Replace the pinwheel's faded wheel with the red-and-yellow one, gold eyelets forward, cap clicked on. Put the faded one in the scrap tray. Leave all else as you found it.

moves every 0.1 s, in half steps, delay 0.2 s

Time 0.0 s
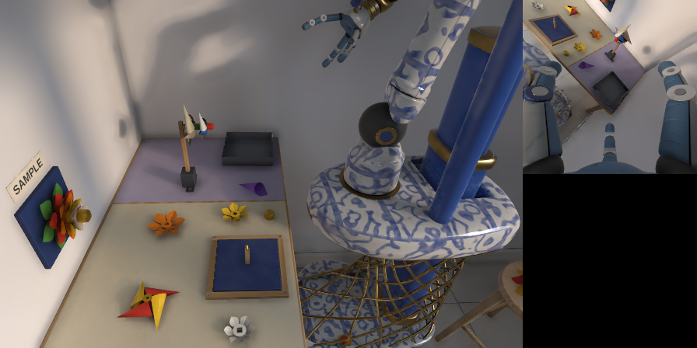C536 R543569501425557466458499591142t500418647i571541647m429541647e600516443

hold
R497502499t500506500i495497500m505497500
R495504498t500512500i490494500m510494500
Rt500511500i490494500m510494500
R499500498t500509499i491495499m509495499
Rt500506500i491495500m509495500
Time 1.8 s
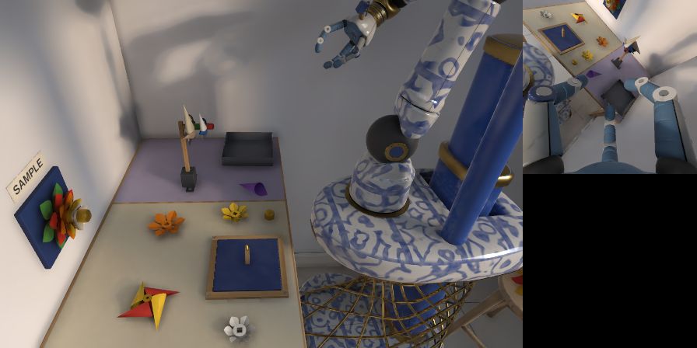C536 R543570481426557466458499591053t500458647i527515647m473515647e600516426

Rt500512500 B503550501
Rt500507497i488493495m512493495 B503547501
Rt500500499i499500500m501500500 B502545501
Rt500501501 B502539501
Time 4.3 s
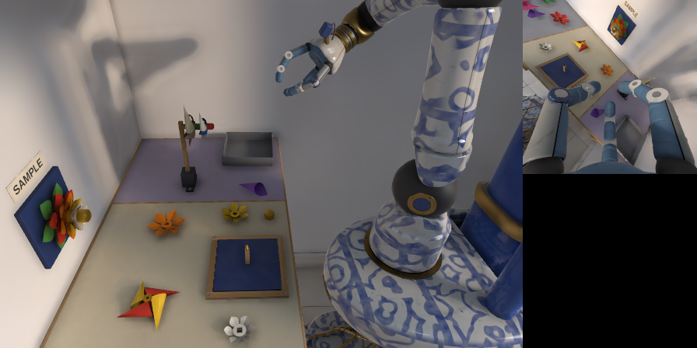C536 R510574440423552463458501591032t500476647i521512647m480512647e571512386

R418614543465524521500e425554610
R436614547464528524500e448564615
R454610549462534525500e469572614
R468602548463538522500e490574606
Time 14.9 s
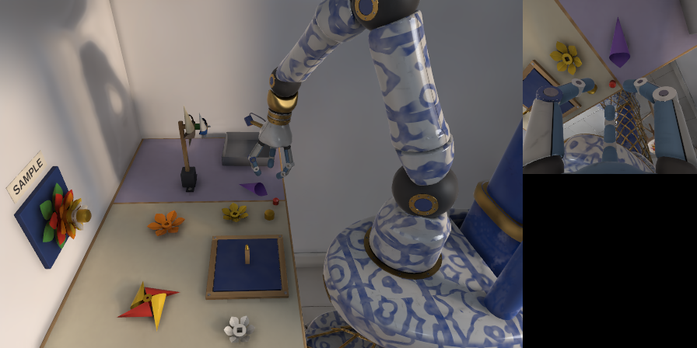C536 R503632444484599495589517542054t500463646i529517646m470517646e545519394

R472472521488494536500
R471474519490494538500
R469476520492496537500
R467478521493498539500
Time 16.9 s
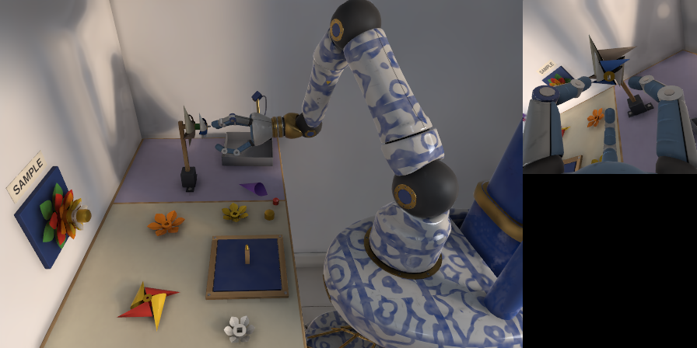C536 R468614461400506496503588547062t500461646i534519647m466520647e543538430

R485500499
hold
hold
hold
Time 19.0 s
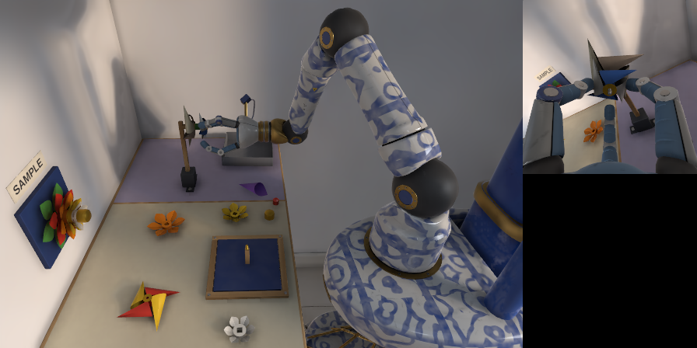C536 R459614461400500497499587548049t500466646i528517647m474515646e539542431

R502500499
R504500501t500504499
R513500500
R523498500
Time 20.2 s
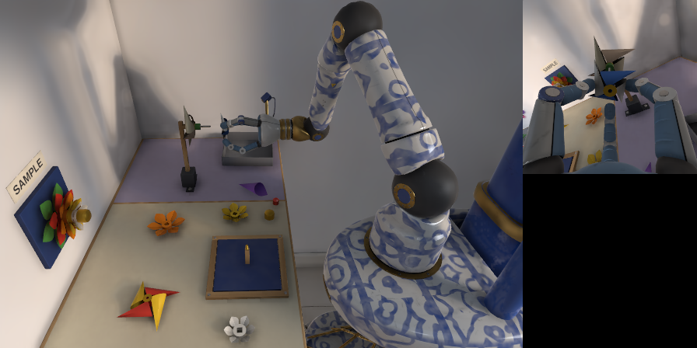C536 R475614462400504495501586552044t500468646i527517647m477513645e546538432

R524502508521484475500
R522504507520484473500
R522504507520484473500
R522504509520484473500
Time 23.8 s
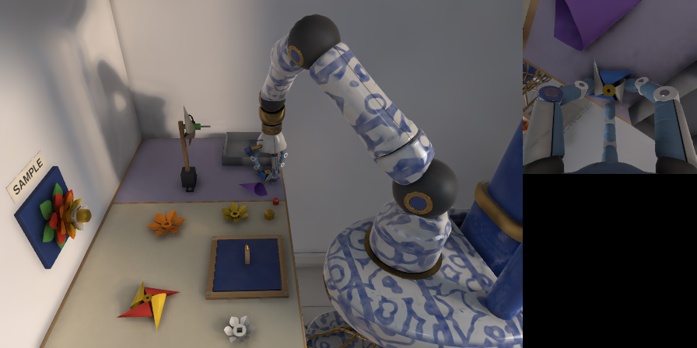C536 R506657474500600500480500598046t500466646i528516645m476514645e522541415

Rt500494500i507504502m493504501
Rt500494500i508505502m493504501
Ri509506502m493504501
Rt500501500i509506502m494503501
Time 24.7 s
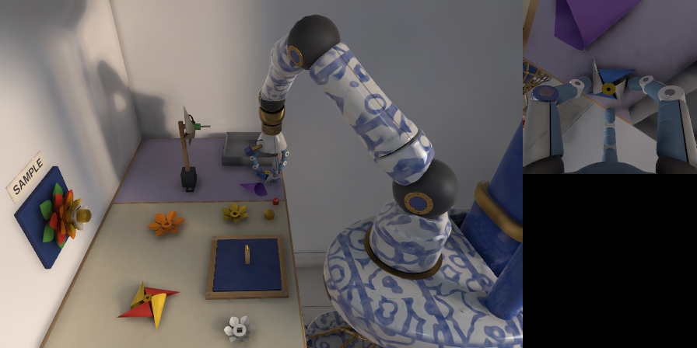C536 R506657474501600500480500598062t500461646i533519645m466520646e522542415

R499498498
R499490498m502499500
R500472500497502503500
R500452500495506510500t500502500i498499499m503499499
R497438497494508519500t500507501i490494499m507496500
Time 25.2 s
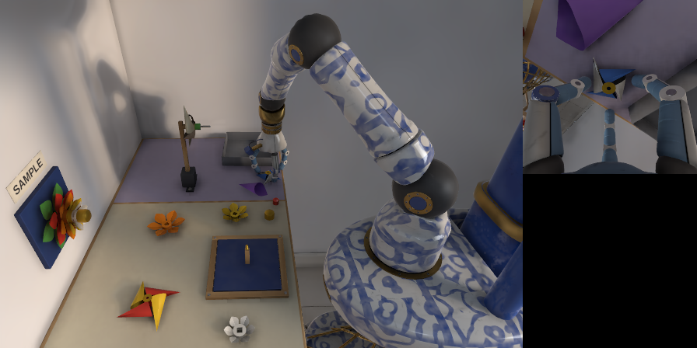C536 R506656473501600500480500598068t500461646i539523648m464521647e522541414

R494432496492510524500t500511501i489493499m511494500
R492434495491512529500t500512500i489493499m510494500
R487436494490514531500t500506500i488493499m505497500
R485440493489514534500t500505500i494497500m505497500
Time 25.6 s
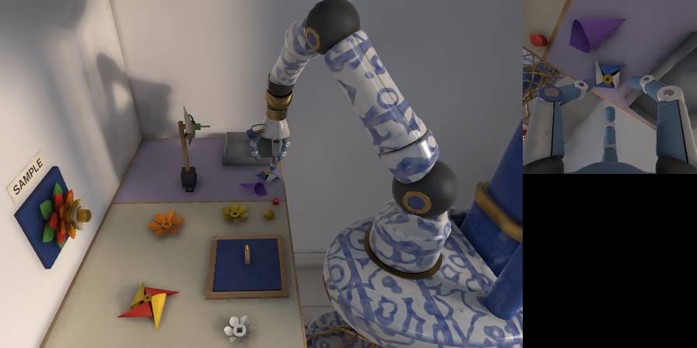C536 R505644473488599496485502599053t500468647i533519647m471517647e531533413

R480446492489514534500t500502500i495497500
R478452491489514534500t500503499i497498499m503498499
R473456491489512534500t500504498i495497498m505497498
R471462491489512534500t500501500i498499500m501500500
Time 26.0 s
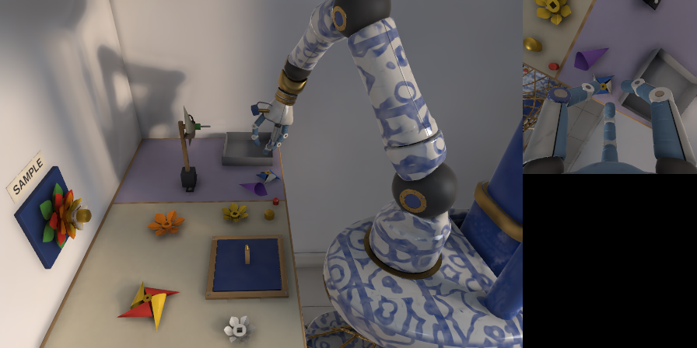C536 R501630471464593492495507600035t500476647i523514647m478513647e542526412

R471466491490512536500t500499501
R469470490490512536500t500498501
R467474491489510534500
R466478489489510534500
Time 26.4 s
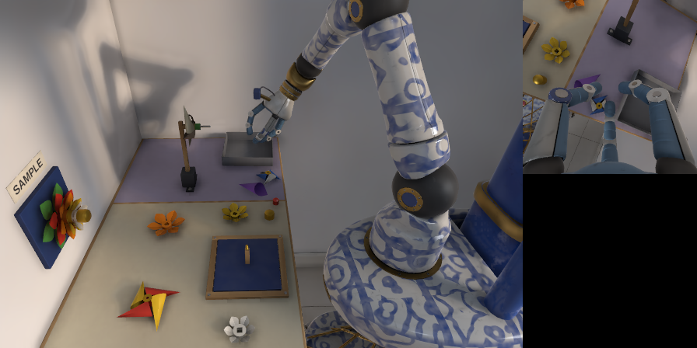C536 R494621469440579489501514599029t500478646i520512646m481511646e548524412

R464482490487510535500
R464484490487510535500
R465488492487510535500
R467490491487510535500
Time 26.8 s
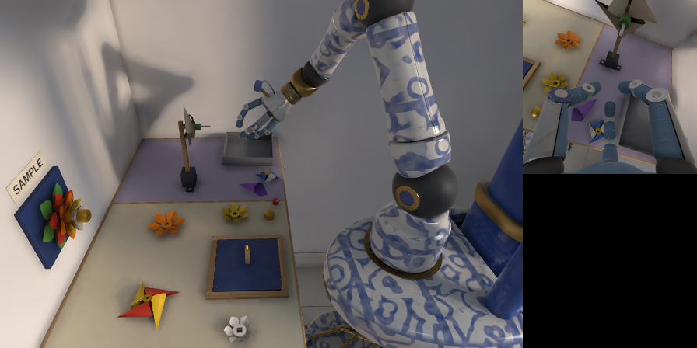C536 R486615466421561489504524597030t500477647i520512647m480512647e551524414

R468492493487510535500
R469496492487510535500
R470496494486510533500
R469498492485508533500
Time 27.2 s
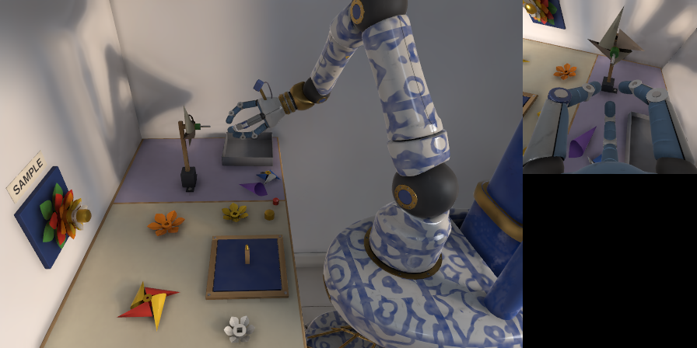C536 R477612465408537490504534594031t500477647i520512647m480512647e550528420

R472500493486508533500
R468500495487508528500
R462500495489506523500
R458500496493504515500
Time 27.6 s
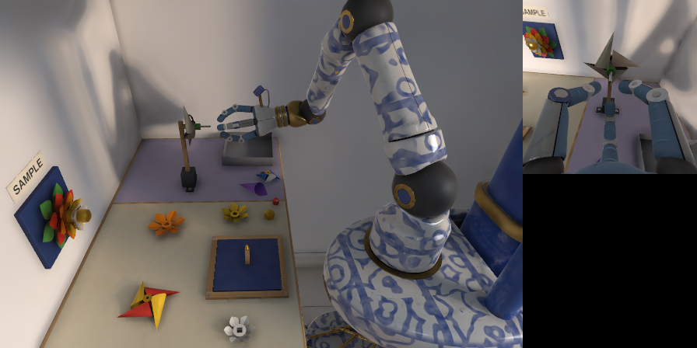C536 R471611463401513494501545589031t500477647i520512647m480512647e548534427

R459500498496502508500
R467500497
R478500499501502502500
R491500499
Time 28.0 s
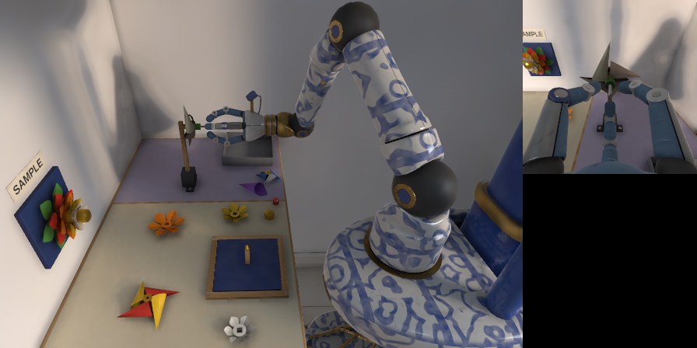C536 R462611463400501497497550587031t500477647i520512647m480512647e543539431

R497500499500500500500
hold
hold
R498500501
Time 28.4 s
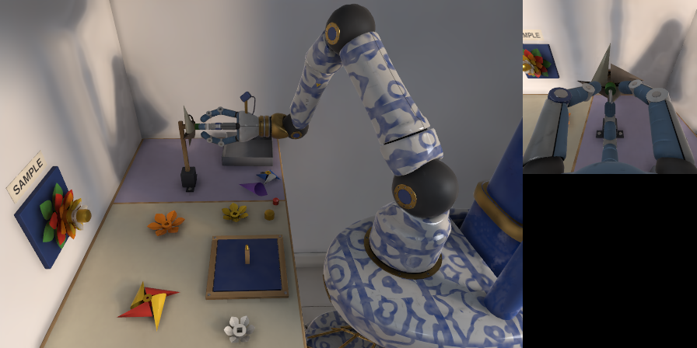C536 R459611462400500497497550587031t500477647i520512647m480512647e542540431

R494500500
R487500500
R485500501
R489500500
R494500500
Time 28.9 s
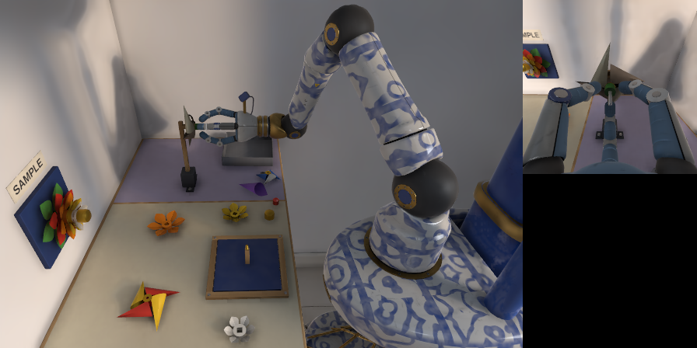C536 R458611463400500497497550587031t500477647i520512647m480512647e541540431

R496500499
hold
hold
Rt500503500i497498500m502498500
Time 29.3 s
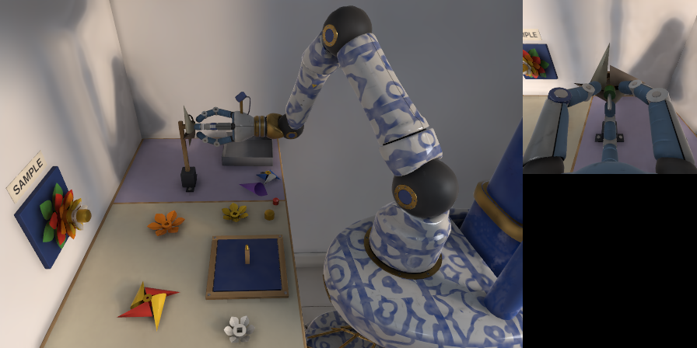C536 R456611463400500497497550587031t500477647i520512647m480512647e541541431

Rt500505500i495497500m504497500
Rt500505500m504497500
Rt500505500i495497500m505497500
Rt500505500i495497500m505498500
Rt500505500i495497500m505497500
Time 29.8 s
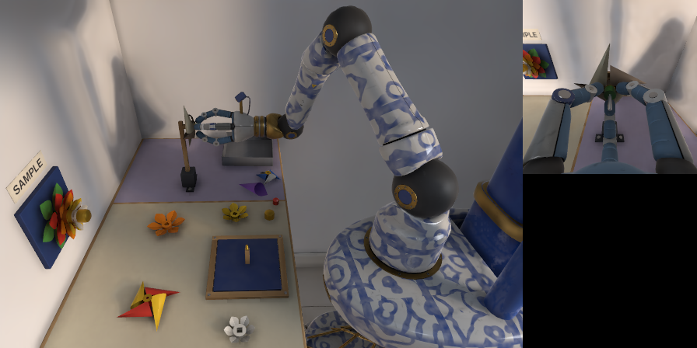C536 R456611463400500497497550587022t500481647i516509647m483510647e541541431

Rt500501500i499500500m505497500
Rt500502499i497498499m501499499
Rt500506497i492495496m506497496
Rt500510496i488493493m510494494
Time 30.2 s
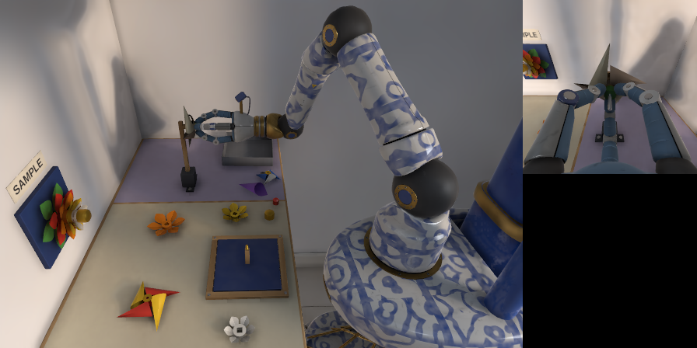C536 R456611463400500497497550587014t500485647i514508648m487507647e541541431

Rt500509496
Rm509495495
hold
hold
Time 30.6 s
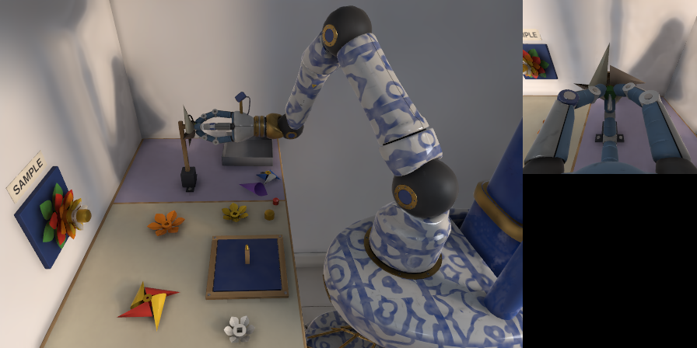C536 R456611463400500497497550587012t500486647i512508647m488507646e541541431

hold
hold
hold
R503500501
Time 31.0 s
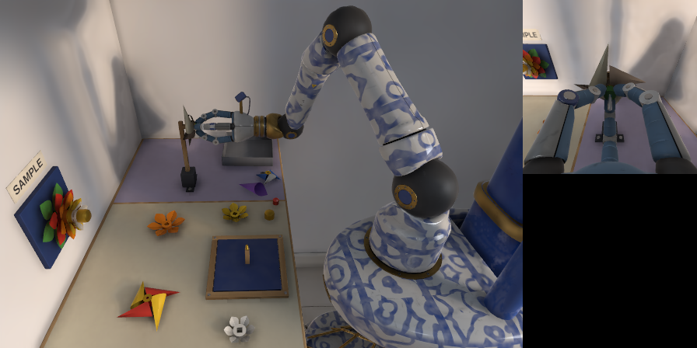C536 R456611463400500497497550587012t500486647i512508647m488507646e541541431

R506500500
R515498501i490493494
R524498502
R536498500
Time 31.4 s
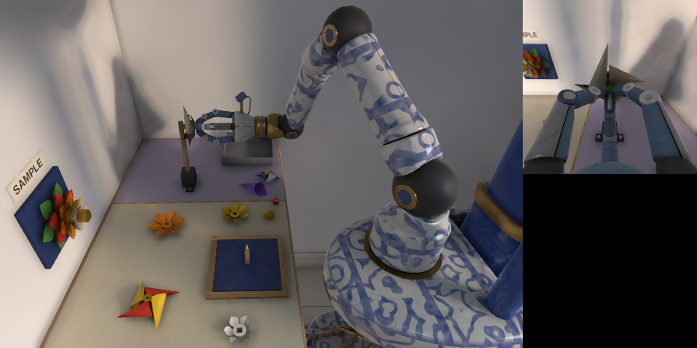C536 R456611463400500497497550587012t500486647i512508647m488507646e541541431

R545500501
R551500500
R555500499
R551502494501496497500
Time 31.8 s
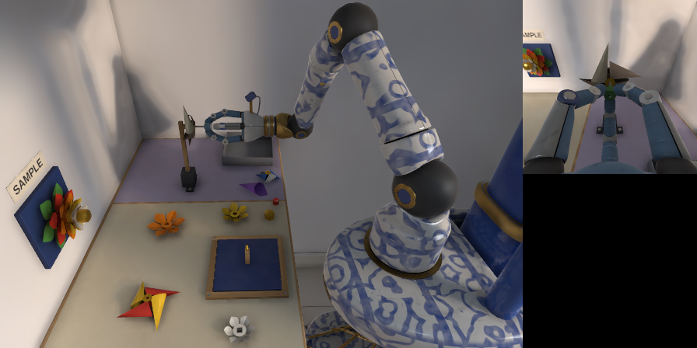C536 R464611463400500497498550587012t500486647i512507647m488507646e544539431

R546506492504492494500t500510495i488491493m511494494
R536508489507486489500t500511494i487490492m512493493
R527508488511482483500t500512494m513493493
R516508490514478480500t500510495i488491493m511494494
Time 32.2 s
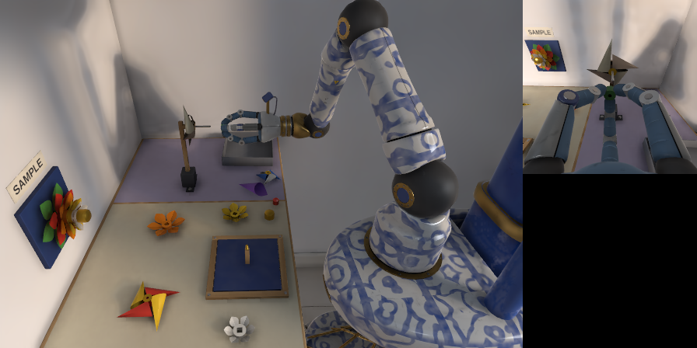C536 R475612462400502495497549587012t500486647i512507647m488507646e548537431

R507508491516474479500t500508496i490492494m509495495
R502506495516474479500
R502506493516474479500
R502510493518474479500
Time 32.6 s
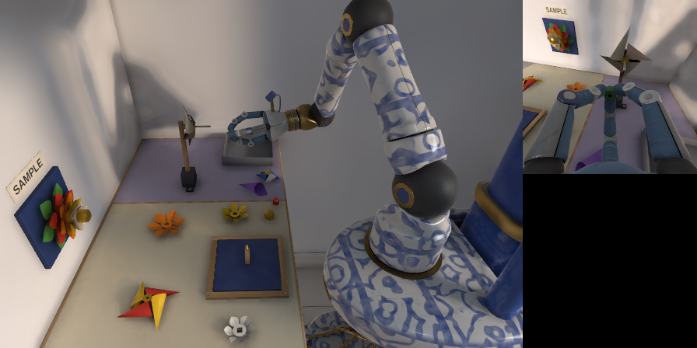C536 R479614459404517480489541591012t500486646i513507647m489507646e549535429

R499510492518474479500
R499510492518474479500
R499510492520474478500
R499512492520476480500
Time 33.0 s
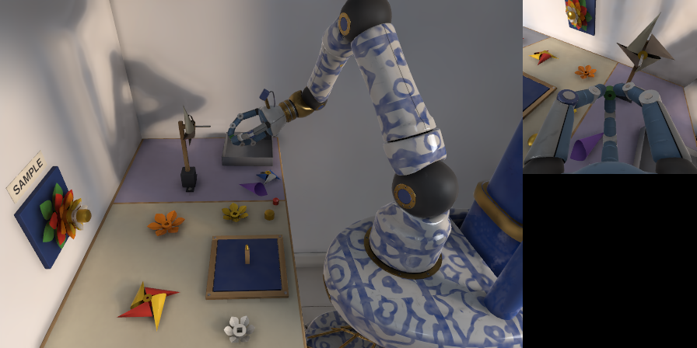C536 R480617457413535466476532592012t500485647i513507647m489507646e547534427

R497514492520476480500
R497516491522476479500m508495496
R497518491523478481500
R497518491523478481500
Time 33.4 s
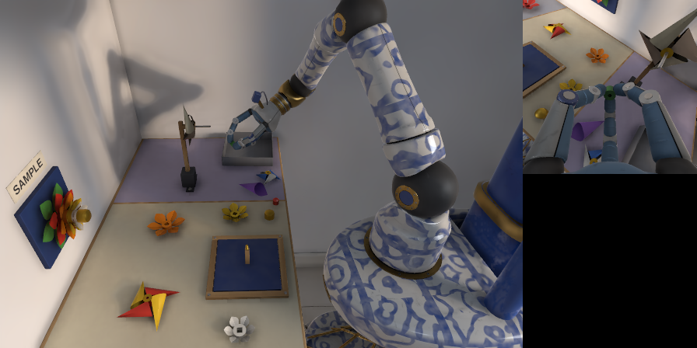C536 R480620455427554457463523590012t500485647i513507647m489507646e544533424

R495520491522478479500
R492522490522478479500
R492524490525480480500
R494526489525480480500
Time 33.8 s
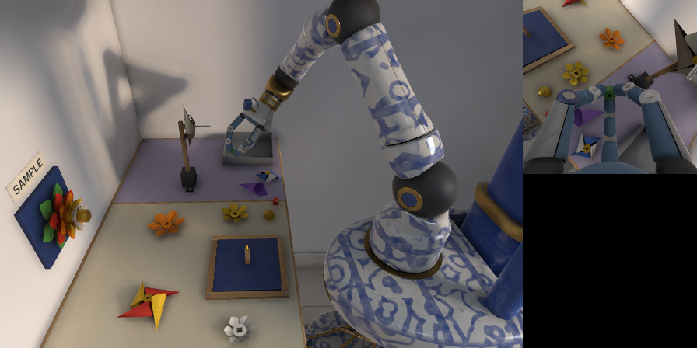C536 R480625453444571457451514586012t500485647i513507647m489507646e539532420

R491528488527480480500
R490530489527482480500
R490530491527484480500
R490532491526482478500
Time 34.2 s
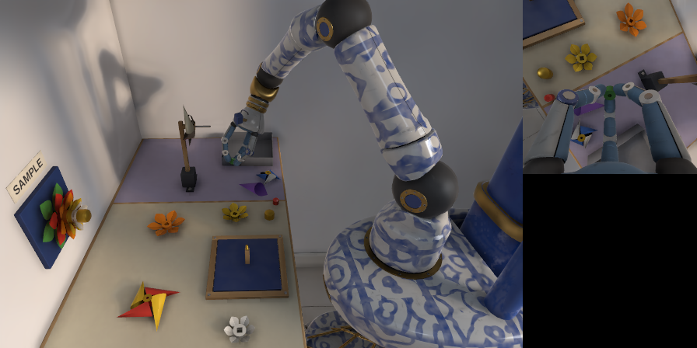C536 R478631451462585464439506579012t500485647i513507647m489507646e534532414

R488534490526482478500
R488538491528484479500t500510496i489492494m509494495
R488538491527486480500
R488542491525486480500t500511495i487492493m511493494
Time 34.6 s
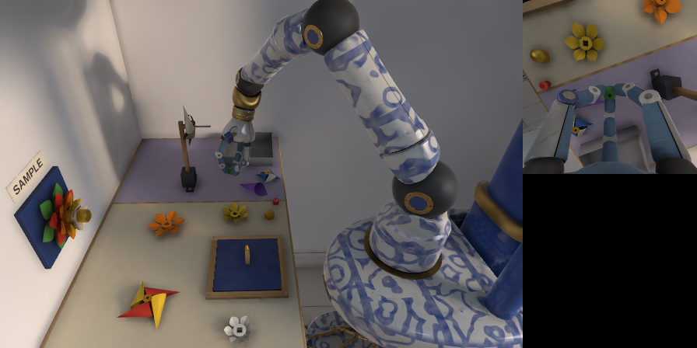C536 R476639449480596478430502571012t500485647i513507647m489507646e527533408

R487544494521488482500i486491492
R492544496516492486500t500512494m512493493
R495544498512494491500t500509496i490493495m508495496
R497536499
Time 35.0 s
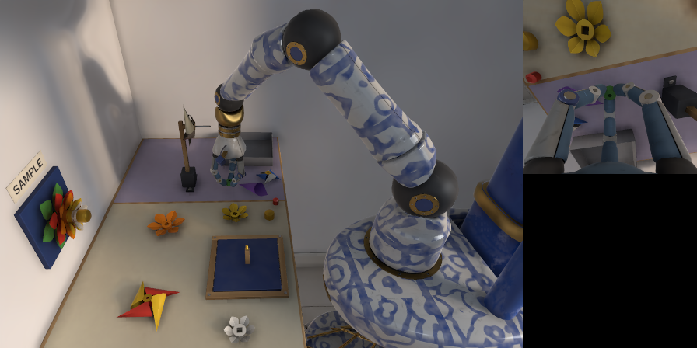C536 R474648448496600495423500564012t500486647i513507647m489506646e518538401

R499526498i490492494
R502516499
R500508500t500506497i492494496m506496497
R500502500t500502499i497498499m502499499
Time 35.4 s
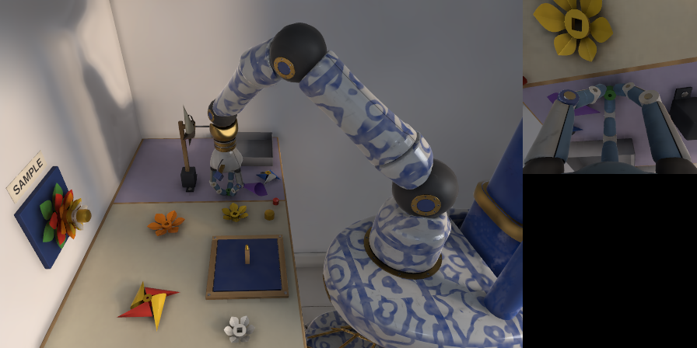C536 R474656448500600500421500562012t500486647i513507647m488507646e514542400

Rt500499500i501501500m499500500
Rm499501500
Rt500499500i502502501m499501500
Rt500498500i503502501m498501500
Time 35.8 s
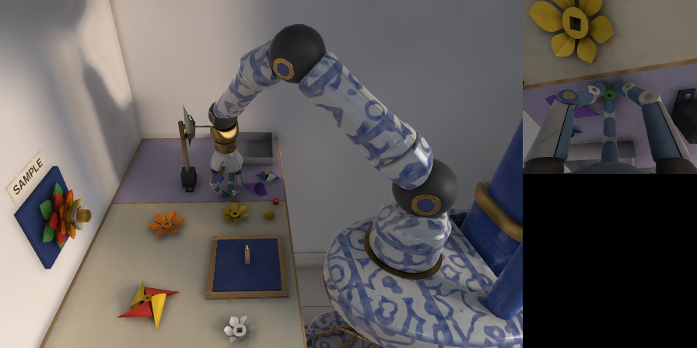C536 R474657448500600500421500562014t500484647i513507647m487507647e514542400

Rt500494500i506504500m495503500
Rt500493500i508505500m494504500
Rt500493499i508504500
Ri506503500
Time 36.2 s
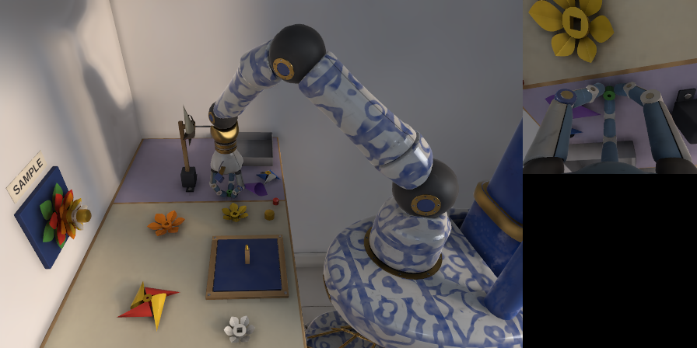C536 R474657448500600500421500562019t500482647i515508647m485508647e513542400

Rt500499500
Rt500502501m498501501
Ri500500501
Rt500502500
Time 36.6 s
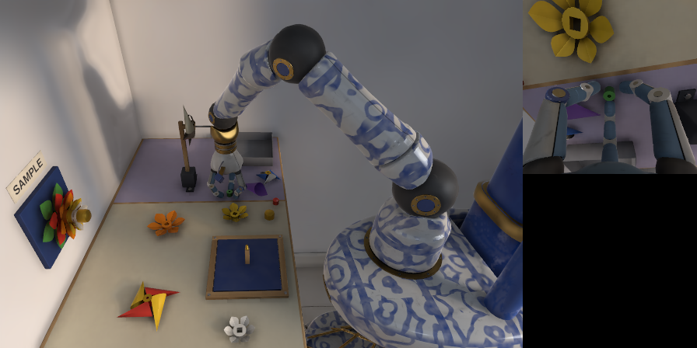C536 R474657448500600500422500562031t500476646i522512646m481511646e513542400

Rt500504499i497498499m504498499
Rt500501500i497499500m500501500
R500494500i497499500m499501500
R500486500
R503474501496504501500t500499500m499500500e506490493
R505466502492508503500t500497500i502501500m498501500
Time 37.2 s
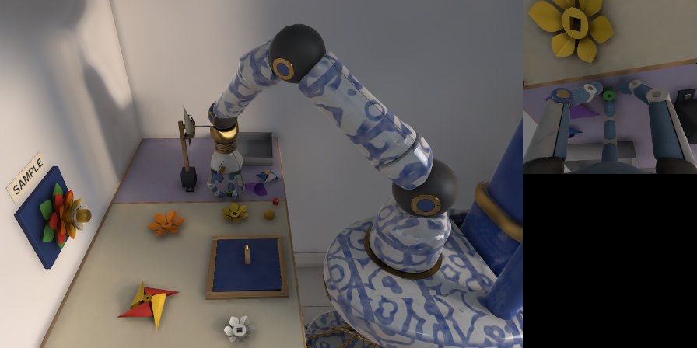C536 R474657448500600500422500562027t500479647i520511646m482511646e514542400

R506460504487514505500t500492500i507504500m493504500
R508458505484520508500t500487500i512506500m489506500
R508460505480524509500t500484500i515508500m486508500
R511462507478526510500t500483500i516509500m485509500
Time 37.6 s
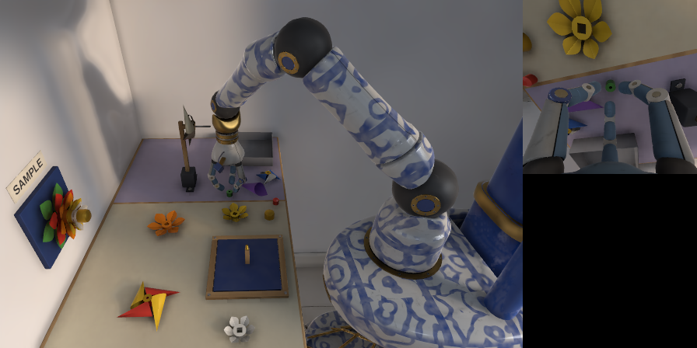C536 R474650448497600494425502567034t500475647i521512647m479513647e517539400

R512466509476526509500t500483500i516509500m484509500
R509468507476524509500t500488500i511507500m488507500
R507470508476524509500
R507472508475526507500i503502500
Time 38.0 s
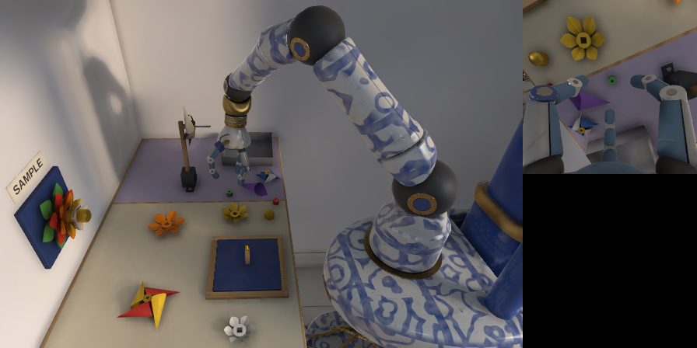C536 R477641449488597480439509579075t500454647i539522647m461523647e522536406

R505472509473526508500
R503474509473524508500
R505476509475524507500
R505476507475526507500
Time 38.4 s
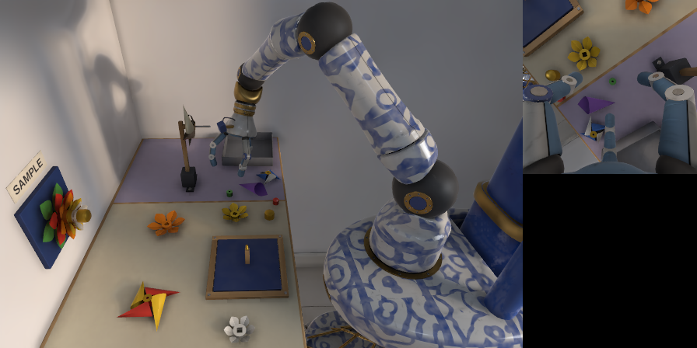C536 R478634451477591465454521586089t500448647i546526647m454526647e527536412

R503476508473526508500
R502478510473524508500
R500480511473524508500
R499482509474524510500
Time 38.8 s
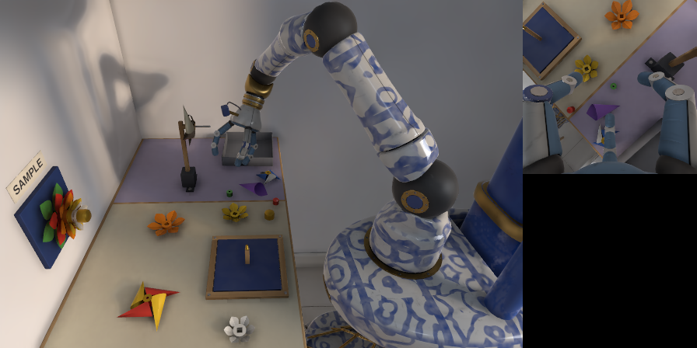C536 R478629452464581454470536588089t500448647i546527647m454527647e530537417

R499482509474524510500
R499482509474524510500
R498484507476524511500
R496486508476524511500
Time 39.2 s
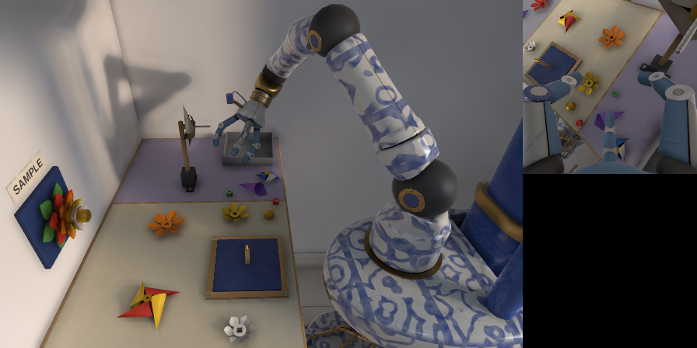C536 R478624454450568447483552583089t500448647i546527647m454527647e533539423

R495488508477524513500
R495490508478526515500
R495490508478526515500
R494490507480526516500
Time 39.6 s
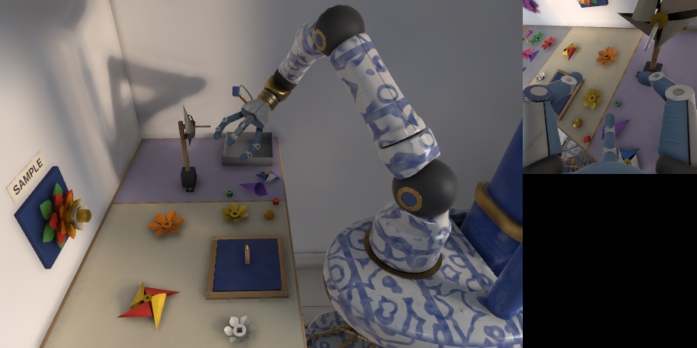C536 R476621456435554446492566575089t500448647i546527647m454527647e536540427

R491492505481526518500
R491492505483528519500
R491494505486528520500
R491496505488528519500
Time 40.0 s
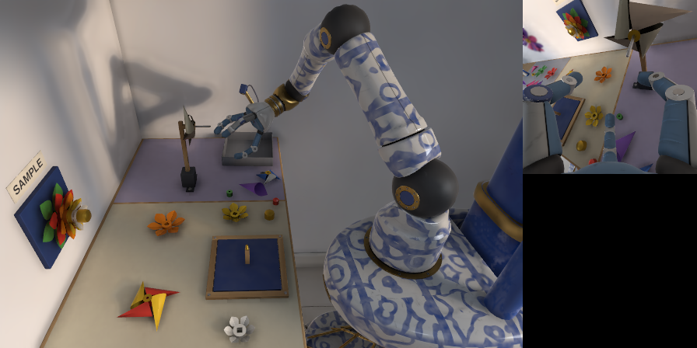C536 R474618458420537453498576564089t500448647i546527647m454527647e540540429

R491498503488528519500
R490498502490528521500
R487498500492530520500
R485498501494530519500
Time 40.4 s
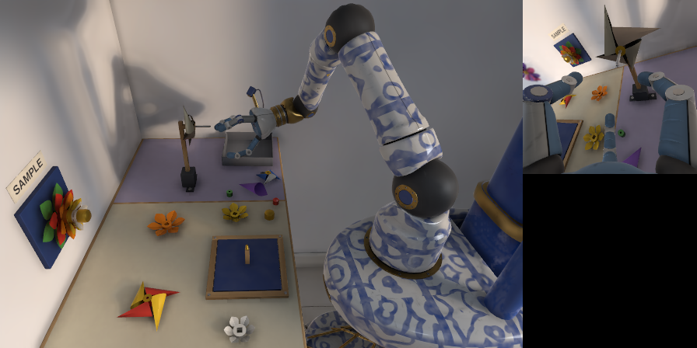C536 R472617459407520469499582557089t500448647i546527647m454527647e542540431

R481498501495526517500
R472500500497520514500
R459502498497516510500
R451500499498510505500
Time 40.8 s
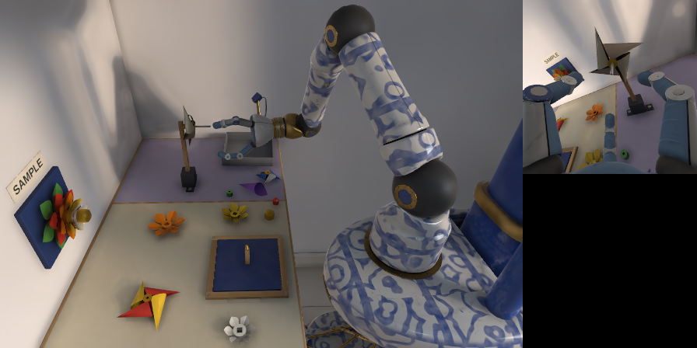C536 R469616460401505489499585553089t500448647i546527647m454527647e542541431

R448500498
R454500498
R465498498
R478500499
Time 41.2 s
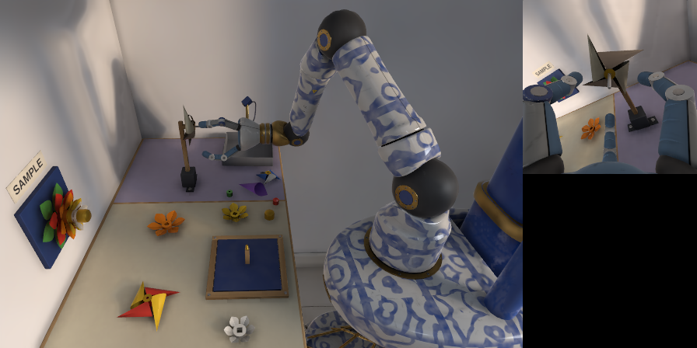C536 R458616460400500497498586551089t500448647i546527647m454527647e538543431

hold
hold
hold
R496500499503500501500
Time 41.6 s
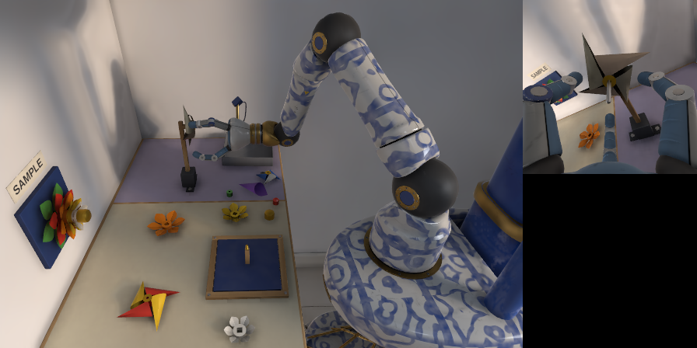C536 R453616460400500497498586551089t500448647i546527647m454527647e536544431

R492500501504502501500
R489500500504502501500
R487500498504500501500
R487500498504500499500
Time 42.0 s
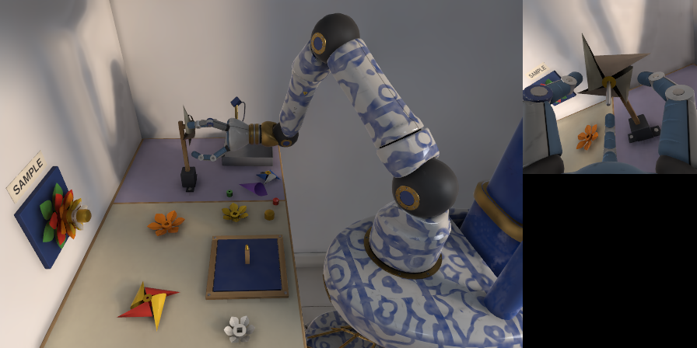C536 R452616460400500498499585553089t500448647i546527647m454527647e535544430

R491500499
hold
hold
Rt500502500i498499500m502499500
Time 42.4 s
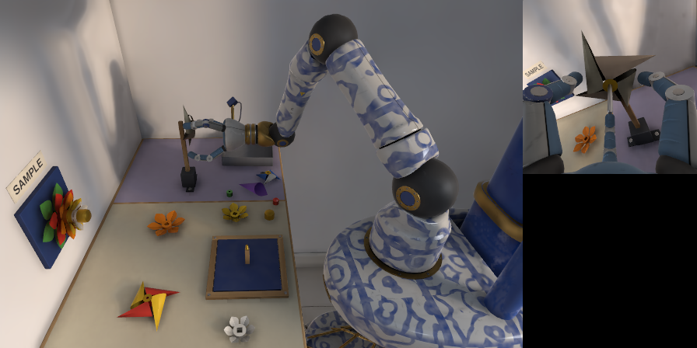C536 R450616460400500498499584555089t500448647i546527647m454527647e534544430

R500498500t500508500i493496500m507496500
Rt500512500i490494500m510494500
Rt500512500i490494500m510494500
Rt500501500i499499500m501499500
Rt500502499i496497499m501499499
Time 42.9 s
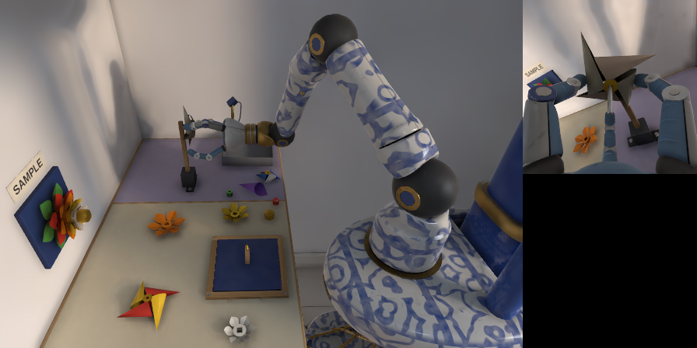C536 R450616460400500498499584555074t500455647i540523647m462522647e534544430

hold
Rt500506499i494495499m503498499
Ri495496499
Rm502499500
